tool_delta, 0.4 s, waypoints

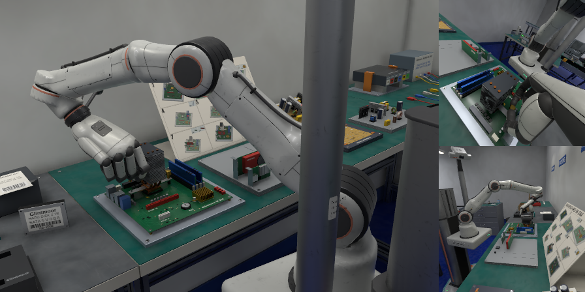R -246 479 966, 12 98 19, 85 0 -53, 1, tips 25 50 154, 26 82 156, 9 64 89, -15 61 80, -31 59 72. Base. Camera 534, -1 38 93, 100 4 0

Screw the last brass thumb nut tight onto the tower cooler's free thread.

R495501520500499500499t501506498i501494497m500500500r500500500l501500500 B500500500
